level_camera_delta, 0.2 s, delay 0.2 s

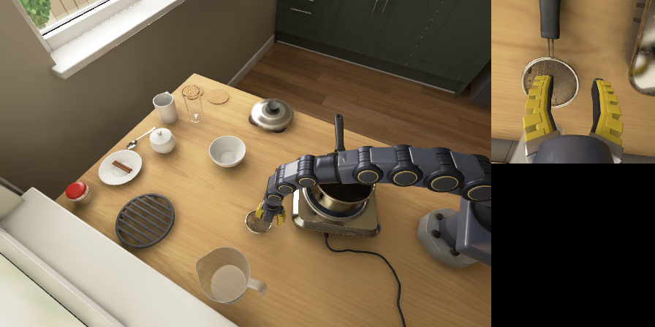R 69 702 289, 0 100 0, 94 0 -34, 46. Camera 760, 0 82 57, 100 1 0

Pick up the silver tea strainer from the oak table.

R501507547450500517498
